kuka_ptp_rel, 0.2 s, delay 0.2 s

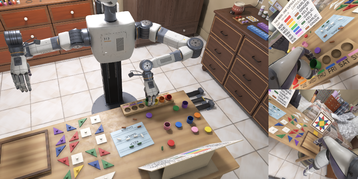R joints -38 73 82 119 89 -97 12, 354 -493 278, 0 0 -100, 100 0 0, 96, tips 15 -12 123, 21 106 124, 4 106 125, -13 107 122, -28 104 102. L joints 86 46 -101 134 -139 86 -83, 452 136 51, 0 0 -100, -100 -8 0, 28, tips 15 -25 124, 24 -69 125, 6 -67 125, -10 -43 56, -22 -42 51. Torso joints 576. Base. Camera 1266 -197 1025, -68 20 -71, 27 96 1

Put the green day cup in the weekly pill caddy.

R: PTP_REL {A1 -0.04, A2 0.02, A3 -0.09, A4 -0.09, A5 -0.04, A6 0.10, A7 -0.06}
L: PTP_REL {A1 -0.43, A2 -0.09, A3 -0.55, A4 -0.38, A5 -0.77, A6 -0.45, A7 0.18}
L: GRIP(12.8)
